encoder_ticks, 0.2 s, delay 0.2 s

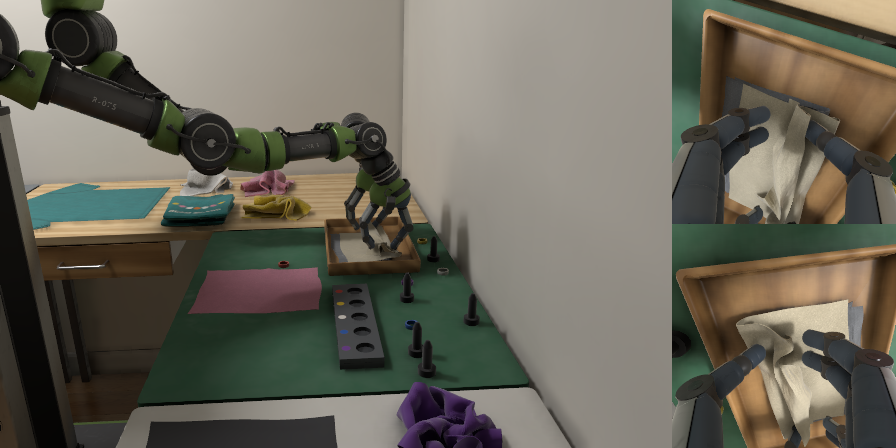R joints -24 56 33 -15 -60 -151, 742 47 45, -13 0 -99, -99 3 13, 35, tips 0 -27 145, 12 26 146, -12 25 146. L joints -4 40 63 -10 -77 -165, 714 192 40, -22 0 -98, 96 20 -21, 31, tips 0 27 145, 12 -21 146, -12 -22 147. Torso joints 554. Base. Camera 589 -1149 509, 4 94 -33, 100 -5 -2
1780,2686,2429,1874,1360,332,35,0,-27,145,12,26,146,-12,25,146,2001,2506,2765,1939,1172,167,31,0,27,145,12,-21,146,-12,-22,147,554,0,0,2048

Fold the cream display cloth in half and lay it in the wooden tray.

1781,2678,2451,1887,1328,323,40,0,-29,145,12,28,146,-12,29,146,2000,2492,2793,1940,1157,165,39,0,29,146,12,-27,146,-12,-28,147,554,0,0,2048
